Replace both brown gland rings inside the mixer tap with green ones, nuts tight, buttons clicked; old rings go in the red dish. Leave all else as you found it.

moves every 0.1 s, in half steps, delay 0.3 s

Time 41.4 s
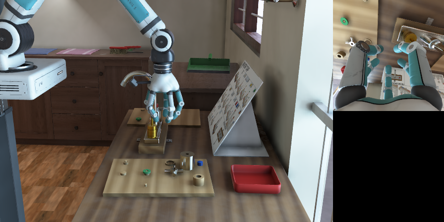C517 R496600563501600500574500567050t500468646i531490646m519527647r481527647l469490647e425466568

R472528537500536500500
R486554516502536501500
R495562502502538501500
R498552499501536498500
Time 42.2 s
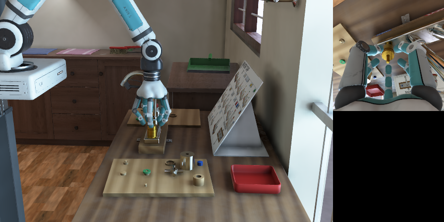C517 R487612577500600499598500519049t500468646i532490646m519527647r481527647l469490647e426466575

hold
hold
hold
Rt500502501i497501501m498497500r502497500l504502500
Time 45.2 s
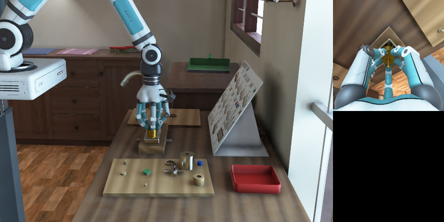C517 R487614577500600500401500516026t500479647i520494647m513516646r488517647l479493647e428468575

Rt500511494i485502492m490491493r509488492l514504493
Rt500504499i495501498m496497498r503496498l505502498
Rt500499500i501500500m500501500r500501500l499500500
R497496501500502500500
Rm500501500r500501500l499500500
R498498499500510500500t500499499i500500499m500500499r499500499
R498498499501546498500t500497499i502499499m501502499r498502499l497499499
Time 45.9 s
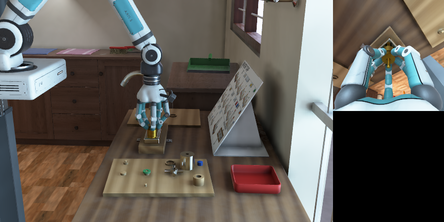C517 R487614577500600500401500516029t500478647i522494647m514518647r487519647l477493647e428468575

R498498499501584498500t500495499i503498499m502503499r497503499l496499499
R498498499500602500500t500497500i504498499m501504499r498503500l497499500
R499498497500606500500i502499500m501502500
R499500497500606500500m500501501
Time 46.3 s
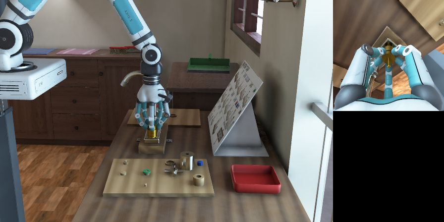C517 R487614577500600500407500538033t500475646i524493647m516519646r486520646l476493647e428468575

R496498499500606500500m499500501
R496498499500606500500
R498498499500606500500l501500500
R499498497500606500500
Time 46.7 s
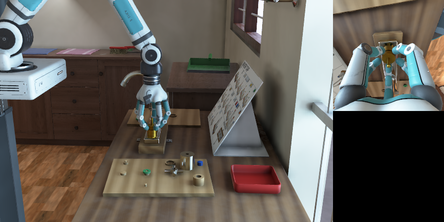C517 R487614577500600500461500592038t500473646i526492646m517522646r485522646l474492647e428468575

R499498497500606500500
R499498497501606498500
R498498499501606498500
R496498499502606501500
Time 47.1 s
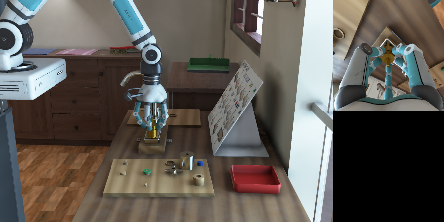C517 R487614577500600499537500593038t500473647i526492647m516522647r485522646l474492647e428468575

R498498499502606501500
R499498497500590500500
R499498497500550500500
hold
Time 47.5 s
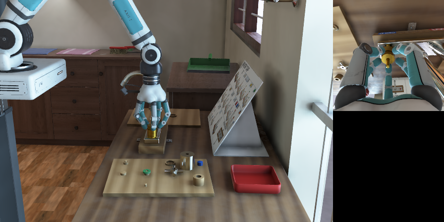C517 R487614577500600500592500539038t500473647i526492647m516522647r485522646l474492647e428468575

hold
hold
hold
Rt500503500i497500500m498498500r501498500l503501500
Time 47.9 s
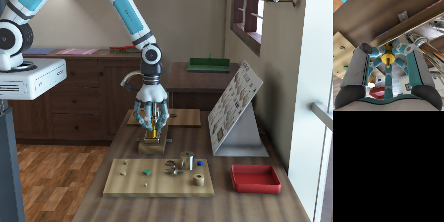C517 R487614577500600500600500508038t500473647i526492647m516522647r485522646l474492647e428468575

Rt500505500i495501500m497496500r502496500l505502500
Rl505502500
Rt500505500i495501500m497496500r502496500l506502500
Rt500500499i495502500m497496500r500501500l501500499
R498500499500492500500i499500500m498498500r500501500
R498500499500456500500t500506497i493502496m496494496r505494496l509503495
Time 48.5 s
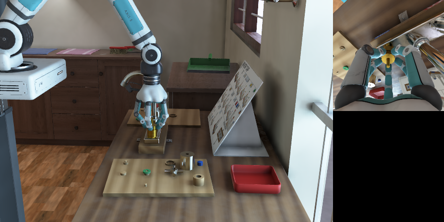C517 R487614577500600500600500509031t500477647i523493647m513519647r486519647l478493647e428468575

R498500499500416500500t500510496i488504493m493490493r508488493l515505493
R497498497500398500500t500511496i488504493m494489493r508488494l516506493
R499496497500394500500t500511495i486504492m493487492r508487493l517507491
R499496497501394498500t500512494i484504491m492485491r509485492l519507490
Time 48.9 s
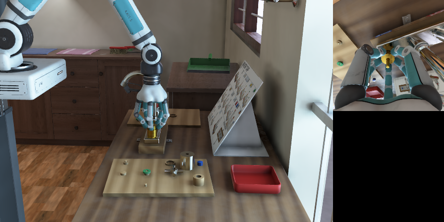C517 R487614577500600500595500530029t500477646i521493647m512517647r487519646l478492647e428468575

R498498499501394498500t500513494i483505491m491485490r509484491
R498498499500392500500i484505491
R500496500500392500500
R500496500500394500500
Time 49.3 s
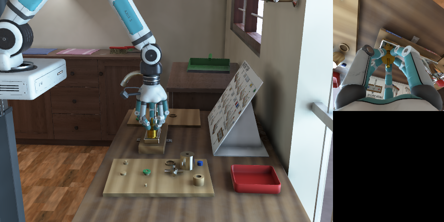C517 R487614577500600500547500588027t500478646i520493646m512517646r488519646l479493647e428468575

R500498500500394500500
R500498500500394500500
R500496500502394501500
R500496500502394501500
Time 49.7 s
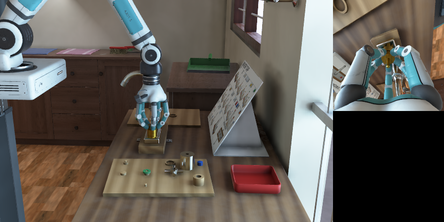C517 R487614577500600500470500595027t500478646i520493646m512517646r488518646l479493647e428468575

R500498500500394500500m491485491r507484492l518508490
R498498499500410500500
R498498499500450500500
R497498501500484500500
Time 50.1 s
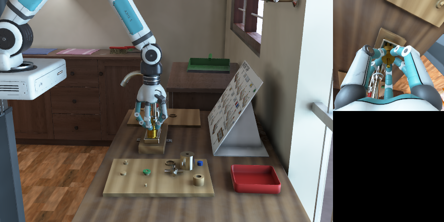C517 R487614577500600500411500547027t500479646i520493646m512517646r488519646l480493647e428468575

Rm491484490r507483491l519507490
hold
Rt500508496i490503495m494490494r504489495l511504494
Rt500501499i498501499m499498499r501498499l502501499
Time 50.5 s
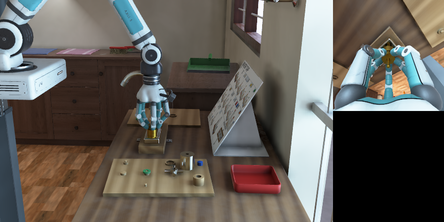C517 R487614577500600500401500516027t500479646i520493646m512517646r488519646l480494647e428468575

Rt500499500i501500500m500501500r500501500l499500500
Rm500501500r499501500
Rt500499500m500501500l499500500
R498498499500502500500i500500499r499500500
R498498499502518501500t500497499i502499499m502502499r497502499l497499499
R498498499502558501500t500497499i503499499m502503499r498502499
R498498499500592500500t500498500r499502500l497499500
R497498497500604500500m501501500
R497498497500606500500r500500501
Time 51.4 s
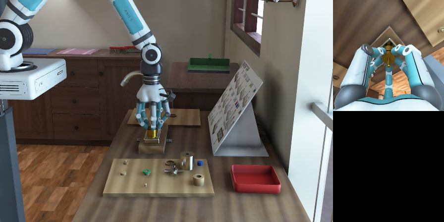C517 R487614577500600500402500521032t500476646i523492646m514519647r487521646l478493647e428468575

R499498497500606500500r499499500
R498498499500606500500i500500501m500500501
R498498499500606500500t500499500
R498498499500606500500
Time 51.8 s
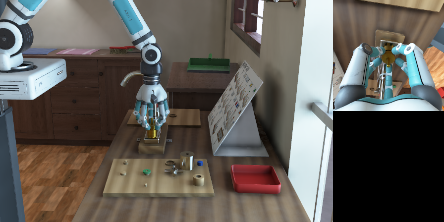C517 R487614577500600500440500580037t500474646i526492646m515521646r485523646l475492647e428468575

R499498497500606500500
R499498497500606500500
R499500497500606500500
R498500499500606500500
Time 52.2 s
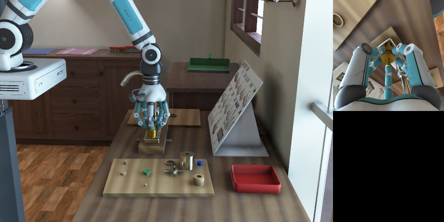C517 R487614577500600500514500599037t500473646i526492647m516521647r484521646l475492647e428468575

R498498499500606500500
R496498499500606500500
R497498497500580500500
R499498497500538500500
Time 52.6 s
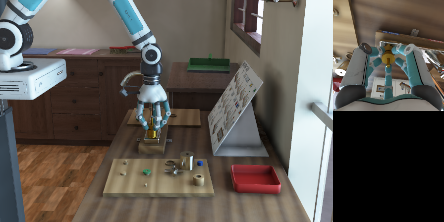C517 R487614577500600500580500560038t500473646i526492647m516521647r484521646l475492647e428468575

hold
hold
Rm499499499l501500500
Rt500503500i496501500m497496499r502498500l504501500
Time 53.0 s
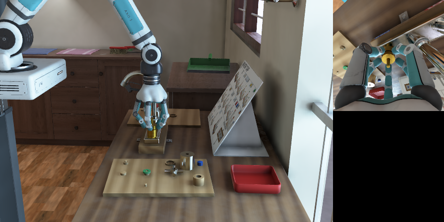C517 R487614577500600500600500508038t500473646i526492647m516521647r484521646l475492647e428468575

Rt500505500i495502500m497495500r502497500l505501500
Rm497496500l505502500
Rt500505500i495502500m500501500r502497500l503501500
R496498499501498498500t500499500i495502500m500501500r502497501l500500499
R498498499501490498500i499500499r503496500
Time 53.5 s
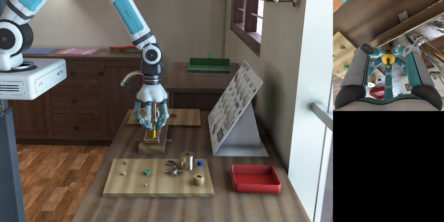C517 R487614577500600500600500508032t500476647i523493647m514519647r486520646l478493647e428468575

R498500499500456500500t500505497i493502496m495492496r504495497l509503496
R498500499500418500500t500511495i487504492m491487493r507490493l515505493
R498498499500398500500i486504493m491487493r508490493l516506493
R499498497500394500500t500511495i484504492m490486492r509488492l517507491
